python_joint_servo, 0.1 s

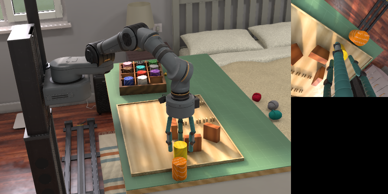R joints 12 48 57 60 -21 75 -66, 458 -446 73, 0 1 -100, -25 -97 -1, 69. Torso joints 799. Base. Camera 158 -1614 861, 14 89 -44, 98 -18 -5
arm.servo_j([0.204, 0.835, 0.992, 1.053, -0.365, 1.302, -1.145])
arm.gripper.move(0.069)
torso.move(0.799)
base.move(0.000, 0.000, 0.000)

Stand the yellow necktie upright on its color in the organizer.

arm.servo_j([0.200, 0.841, 0.996, 1.057, -0.361, 1.290, -1.142])
